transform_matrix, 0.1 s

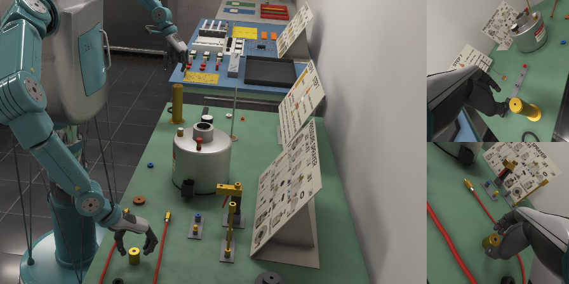R 365 -449 40, 0 0 -100, 94 35 0, 43, tips 15 18 124, 23 76 125, 6 76 125. L 330 425 249, 0 0 -100, -87 50 0, 18, tips 15 -24 124, 15 -70 125, 6 -44 74. Base. Camera 607 -1321 868, -5 88 -48, 99 10 6
right matrix: -0.346 0.938 0.000 0.365 0.938 0.346 0.000 -0.449 -0.001 0.000 -1.000 0.040; gripper: 0.043; thumb: 0.015 0.018 0.124; index: 0.023 0.076 0.125; middle: 0.006 0.076 0.125
left matrix: -0.499 -0.866 -0.003 0.330 -0.866 0.499 0.002 0.425 0.000 0.003 -1.000 0.249; gripper: 0.018; thumb: 0.015 -0.024 0.124; index: 0.015 -0.070 0.125; middle: 0.006 -0.044 0.074
base: 0.000 0.000 0.000

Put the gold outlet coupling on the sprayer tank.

right matrix: -0.346 0.938 0.000 0.365 0.938 0.346 -0.001 -0.449 -0.001 0.000 -1.000 0.041; gripper: 0.033; thumb: 0.015 0.024 0.124; index: 0.023 0.072 0.125; middle: 0.006 0.071 0.125
left matrix: -0.499 -0.866 -0.003 0.330 -0.866 0.499 0.002 0.425 0.000 0.003 -1.000 0.250; thumb: 0.016 -0.024 0.124
